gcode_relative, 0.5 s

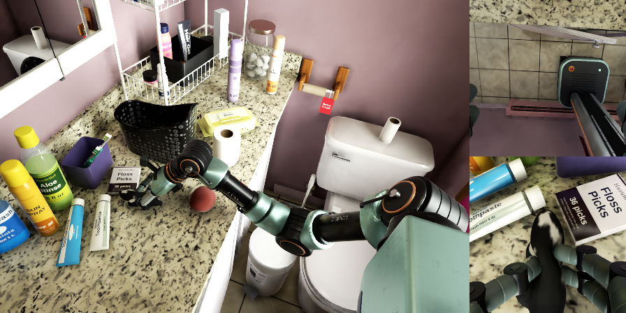R 669 -270 47, 64 16 -75, 17 -98 -6, 11, tips 0 -13 142, 12 14 144, -12 16 145. L 314 326 334, 0 0 -100, 0 -100 0, 126, tips 0 75 145, 12 -74 147, -12 -74 147. Camera 282 161 757, 20 -68 -71, -94 -35 7

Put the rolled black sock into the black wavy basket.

T1 G91 G1 X10.2 Y-23.8 Z70.0 A10.6 B5.9 C-14.2 S3.4
T1 M100 (thumb) 0.0 -11.5 6.0
T1 M100 (index) 0.0 7.6 4.0
T1 M100 (middle) 0.0 8.8 3.8
